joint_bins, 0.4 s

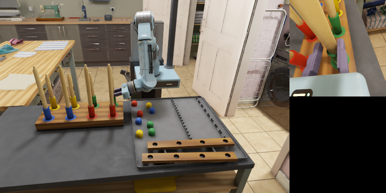R joints 16 46 8 113 -125 93 -50, 521 -271 979, 0 -97 -25, -100 0 0, 31. Torso joints 548. Base. Camera 1456 -220 1478, -86 11 -49, 12 99 1

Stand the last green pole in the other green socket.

130 127 131 130 126 131 127 109 128 128 128 128
